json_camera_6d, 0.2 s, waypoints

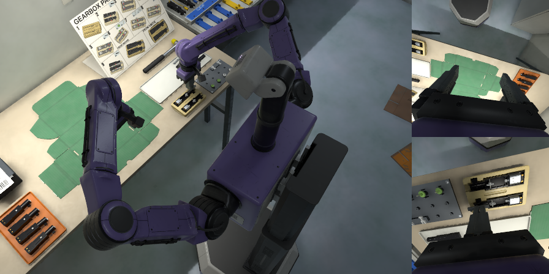R -68 -216 1531, 0 50 86, -66 65 -38, 2. L -258 -4 1104, 0 50 86, -57 71 -41, 94. Base. Camera 1260, 0 -50 -86
{"right": {"position": [-0.068, -0.216, 1.531], "rotation": [0.751, 0.569, -0.334, -0.660, 0.650, -0.377], "gripper": 0.002}, "left": {"position": [-0.258, -0.004, 1.104], "rotation": [0.820, 0.493, -0.291, -0.572, 0.709, -0.412], "gripper": 0.094}, "base": [0.000, 0.000, 0.000]}

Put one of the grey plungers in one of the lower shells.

{"right": {"position": [-0.068, -0.215, 1.533], "rotation": [0.752, 0.569, -0.334, -0.659, 0.650, -0.377], "gripper": 0.000}, "left": {"position": [-0.258, -0.004, 1.104], "rotation": [0.820, 0.493, -0.291, -0.572, 0.709, -0.412], "gripper": 0.094}, "base": [0.000, 0.000, 0.000]}
